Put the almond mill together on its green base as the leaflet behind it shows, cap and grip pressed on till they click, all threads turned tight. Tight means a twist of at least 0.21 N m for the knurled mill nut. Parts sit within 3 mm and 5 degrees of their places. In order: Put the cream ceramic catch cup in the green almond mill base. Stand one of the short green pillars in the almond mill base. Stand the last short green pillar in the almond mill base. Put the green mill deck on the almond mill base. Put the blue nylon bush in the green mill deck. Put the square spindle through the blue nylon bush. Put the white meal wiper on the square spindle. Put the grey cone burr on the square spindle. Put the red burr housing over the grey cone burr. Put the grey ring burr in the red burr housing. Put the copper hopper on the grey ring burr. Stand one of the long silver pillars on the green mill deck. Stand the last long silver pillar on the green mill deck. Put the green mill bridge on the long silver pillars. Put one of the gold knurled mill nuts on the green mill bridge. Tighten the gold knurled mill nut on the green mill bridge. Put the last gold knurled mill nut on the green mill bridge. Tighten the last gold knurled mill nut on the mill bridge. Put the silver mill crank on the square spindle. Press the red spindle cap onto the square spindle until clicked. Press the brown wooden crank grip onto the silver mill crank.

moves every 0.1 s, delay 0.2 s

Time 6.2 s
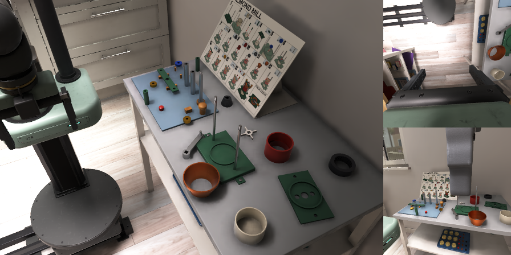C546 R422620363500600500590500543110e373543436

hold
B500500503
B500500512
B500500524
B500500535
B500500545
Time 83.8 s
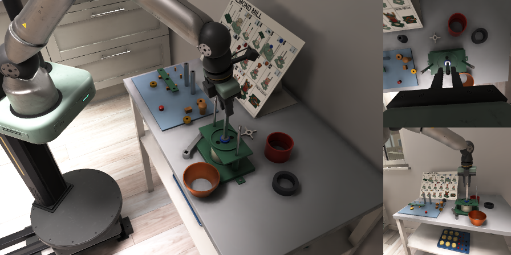C546 R520652415520598508541500409019e432566450

hold
hold
hold
hold
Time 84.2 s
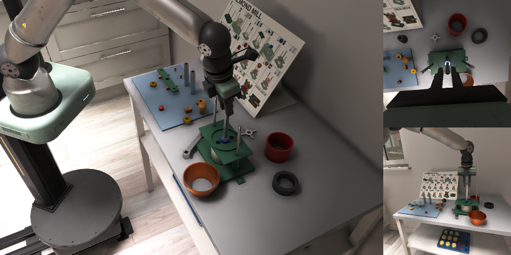C546 R520652415520598508541500409019e432566450

hold
hold
hold
R500496500
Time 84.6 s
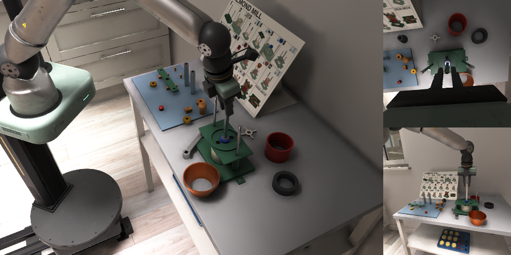C546 R520652415520598508541500409019e432566450

R500490501
R500481501500497500500
R500475502500492500500
R499479505500483500500
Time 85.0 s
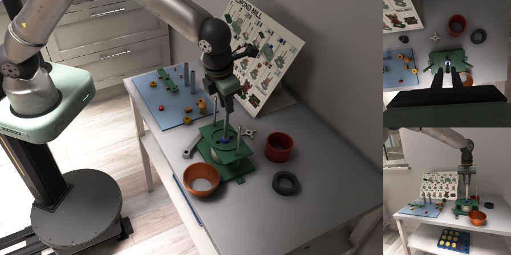C546 R520647416520598509542499409019e431565450

R499487507500476501500
R499495508500471501500
R498499509501468500500
R497500509501468500500
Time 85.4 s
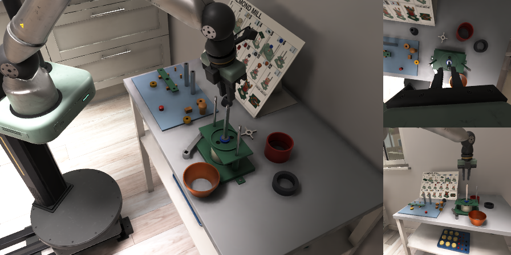C546 R520641418515598514571499429019e430565447

R497500509500468500500
R498501509500467500500
R498500508500467500500
R498500508500468501500
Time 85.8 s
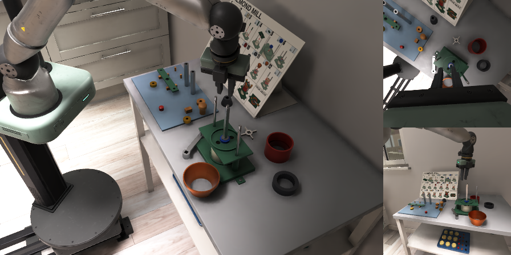C546 R518641422506598520596499472019e432567444

R497501508500468501500
R497501508500467500500
R497500508500467500500
R498500507500468500500
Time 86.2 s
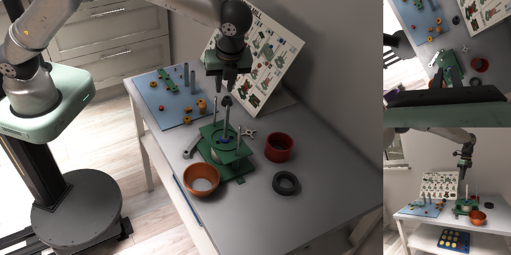C546 R517641426495598520597500523019e435570442

R499500507500468500500
R498500507500468500500
R498501507500468500540
R499502506500467500540
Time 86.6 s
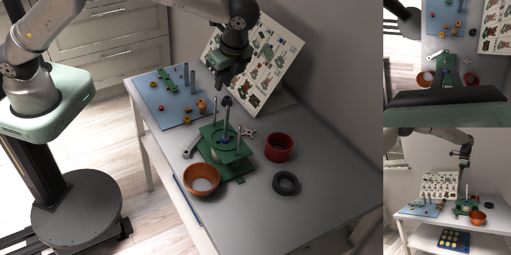C546 R516641429486598516574500567019e437573442

R500504506500467501539
R504510506500468502500
R507516505501468502500
R509520504501468503500
